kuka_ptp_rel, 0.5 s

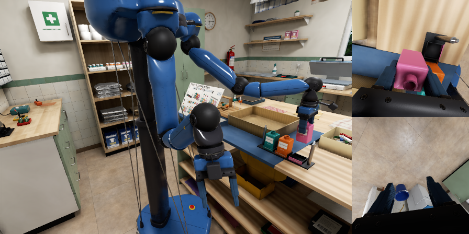R joints 46 -3 134 0 -112 34, 327 -472 180, 22 -23 -95, 96 20 18, 69. L joints -8 46 54 0 -96 149, 693 127 147, 6 0 -100, -63 -78 -4, 55. Torso joints 796. Base. Camera 346 -825 555, -32 87 -36, 95 32 -5

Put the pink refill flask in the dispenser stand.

R: PTP_REL {A1 -0.01, A2 0.03, A3 -0.05, A4 -0.01, A5 0.01, A6 0.01}
L: PTP_REL {A1 -4.68, A2 4.19, A3 -13.38, A4 0.14, A5 5.45, A6 4.71}
L: GRIP(45.5)
